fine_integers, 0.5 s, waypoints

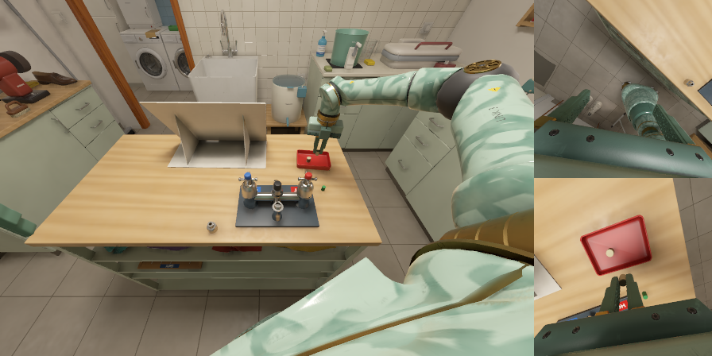R 517 -451 102, -1 2 -100, -62 -79 -1, 12. L 413 303 281, 0 0 -100, 0 -100 0, 110. Base. Head -27 48. Camera 130 -36 538, 59 -30 -75, -45 -89 0
51668,-45123,10234,-29518,10226,198,1243,41313,30284,28097,-31415,-9,7,11000,0,0,0,-4700,8419

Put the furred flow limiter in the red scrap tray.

53933,-49137,6356,-29085,11506,88,0,41322,30324,28062,-31417,-8,16,11000,-1,16,-1,-4640,8423
